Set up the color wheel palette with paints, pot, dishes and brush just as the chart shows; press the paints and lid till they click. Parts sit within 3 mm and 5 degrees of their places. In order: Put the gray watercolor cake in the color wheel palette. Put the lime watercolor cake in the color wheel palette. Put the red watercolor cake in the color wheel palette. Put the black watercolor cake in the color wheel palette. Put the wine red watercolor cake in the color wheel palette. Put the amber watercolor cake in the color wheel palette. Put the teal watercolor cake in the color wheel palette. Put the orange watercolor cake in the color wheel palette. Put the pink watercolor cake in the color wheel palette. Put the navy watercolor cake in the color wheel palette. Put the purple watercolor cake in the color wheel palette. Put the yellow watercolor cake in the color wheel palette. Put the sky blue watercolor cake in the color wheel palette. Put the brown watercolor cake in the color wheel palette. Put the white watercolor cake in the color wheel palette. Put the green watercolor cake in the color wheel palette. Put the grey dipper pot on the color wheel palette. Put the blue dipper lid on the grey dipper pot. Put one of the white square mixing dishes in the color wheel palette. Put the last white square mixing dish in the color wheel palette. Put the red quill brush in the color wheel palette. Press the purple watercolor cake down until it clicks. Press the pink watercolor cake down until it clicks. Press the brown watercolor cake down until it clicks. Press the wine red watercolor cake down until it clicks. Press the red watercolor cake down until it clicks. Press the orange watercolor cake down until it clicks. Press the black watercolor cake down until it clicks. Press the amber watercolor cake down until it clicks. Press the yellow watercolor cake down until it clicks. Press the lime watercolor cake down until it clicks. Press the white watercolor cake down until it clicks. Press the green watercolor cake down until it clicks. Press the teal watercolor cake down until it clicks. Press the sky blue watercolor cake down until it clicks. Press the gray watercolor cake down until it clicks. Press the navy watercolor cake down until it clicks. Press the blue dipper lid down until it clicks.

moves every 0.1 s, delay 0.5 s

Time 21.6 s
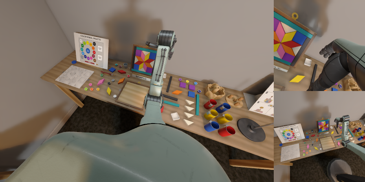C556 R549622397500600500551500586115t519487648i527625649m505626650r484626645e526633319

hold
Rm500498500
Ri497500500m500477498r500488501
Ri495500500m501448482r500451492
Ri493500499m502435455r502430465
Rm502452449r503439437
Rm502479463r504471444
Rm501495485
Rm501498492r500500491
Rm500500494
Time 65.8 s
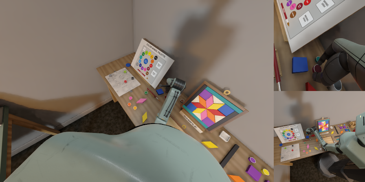C556 R565677373500600501526499597012t519533648i521576650m508552578r487550571e526662277

R436500526
R437500526
R437499526
R438499526
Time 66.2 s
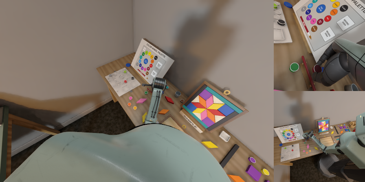C556 R533677377500600500526500597013t519533648i521576650m508554576r487551568e514664276

R438500526
R439501525
R444506522
R453511519
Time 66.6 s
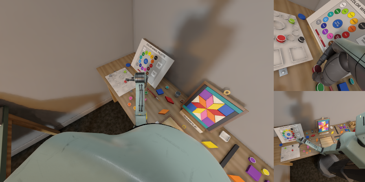C556 R508677388500600499526500597013t520533648i521576650m508554576r487552567e507661283

R468517513
R482520508
R493517503
R499510501
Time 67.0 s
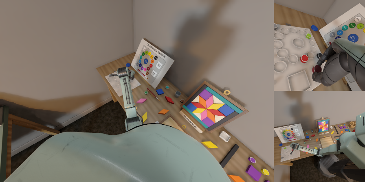C556 R481677399500600499526501597013t520533648i521576650m508554576r487552567e496655293

R502505500
hold
hold
hold
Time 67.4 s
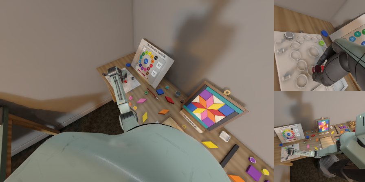C556 R465684406500600499526501597013t520533648i521576650m508554576r487552567e489651298

R500503500t501508498i501493498
R499505500t500499500i500499500
R499504499i500501500
hold
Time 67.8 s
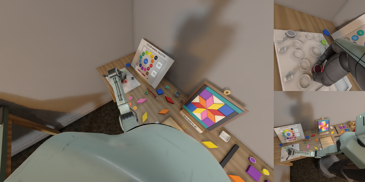C556 R465686406500600500526500597013t520533648i521576650m508554576r487552567e489652297

R500500500t500499500i500501500
R500499500
R500492500t500495500i499505500m500500501r500500501
R501485499t501491500i499511499m500501504r500498505
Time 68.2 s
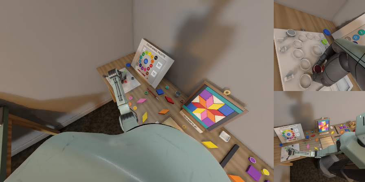C556 R465688406500600500526500597016t519531649i520577650m508554576r487552567e489652297

R505480491500501500500t500493500i499510499m500498508r500496508
R510479481500502500500t500497500i500505500m499500507r500497508
R516482469500502500500t500501500m499500507r500499507
R521487458499503500500m500499506r500500505
R525494450499504500500m500500503
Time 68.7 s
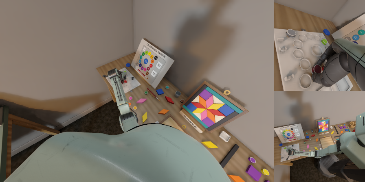C556 R465687406500600500526500597018t519530649i520579650m508554576r487552567e489652297

R527499446499504499500m500500502
R528501444499504499500m500500502
R529501444499504500500
R529501444498504500500
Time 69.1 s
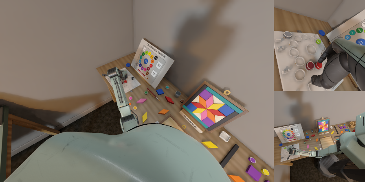C556 R469678398500600501528499596029t520524649i520589650m508554584r487549576e491655292

R529502445498504499500
R527504448499504499500
R524507452499504499500
R520512461498503500500
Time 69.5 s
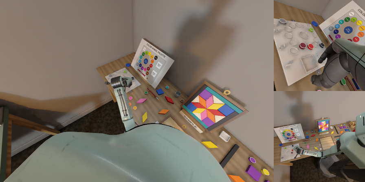C556 R481676372500600502534499594027t520525649i520588650m508553589r487549579e500666269

R515515471498502500500
R508515484
R503513494499501499500
R501508499
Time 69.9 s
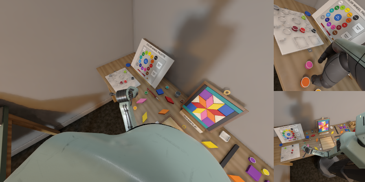C556 R493677348500600502539499592027t520525649i520588650m508552589r487549579e507669248

R500503500500500500500
hold
hold
R501509501t500503500i500496500
